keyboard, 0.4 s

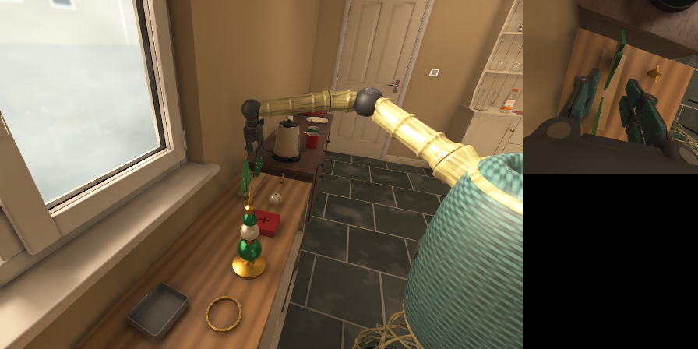R -13 477 1104, 9 96 27, 95 0 -32, 40. Camera 665, 2 48 88, 100 -4 0

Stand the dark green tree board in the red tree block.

> d5 f51 w14 l1
